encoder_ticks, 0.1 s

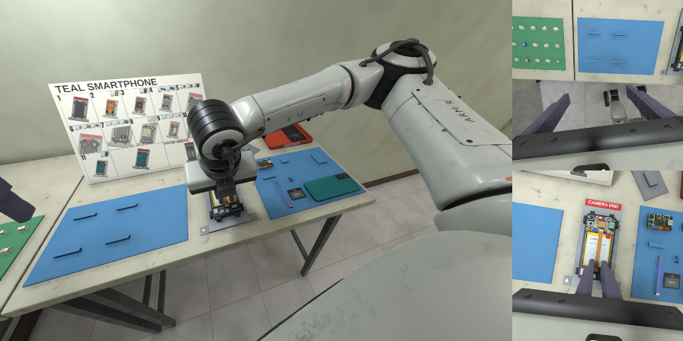R joints 107 32 -100 121 -98 85 -80, 435 -107 52, 34 -6 -94, -18 -98 0, 15. L joints -34 136 55 100 128 -92 44, 418 249 208, 0 0 -100, 0 -100 0, 128. Torso joints 291. Head -28 42. Camera 143 -40 407, 65 -35 -67, -48 -88 0
3264,2408,913,3423,934,3018,1137,15,1658,3595,2669,3180,3499,998,2549,128,291,1724,2526

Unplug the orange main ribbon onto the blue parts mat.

3260,2407,911,3422,929,3015,1139,15,1658,3595,2669,3180,3499,998,2548,128,291,1724,2526
